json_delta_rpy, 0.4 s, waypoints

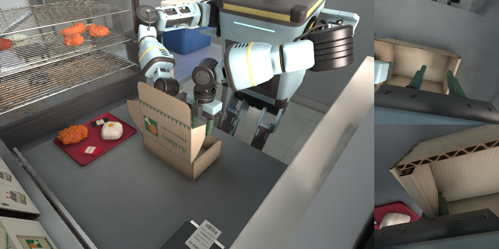R 552 -128 21, 37 0 -93, -2 100 -1, 9. L 484 48 126, 0 0 -100, 0 100 0, 49. Base. Camera 998 414 630, -60 -51 -61, -66 75 3

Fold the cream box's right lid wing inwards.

{"right": {"position": {"x": 0.3, "y": -1.9, "z": -2.9}, "rotation": {"roll": -0.5, "pitch": -0.7, "yaw": -0.4}, "grip": 0.08}, "left": {"position": {"x": -1.4, "y": -1.0, "z": 0.4}, "rotation": {"roll": 0.1, "pitch": 0.0, "yaw": 0.0}}, "base": {"forward": 19.8, "left": 5.2, "turn_left": 0.0}}
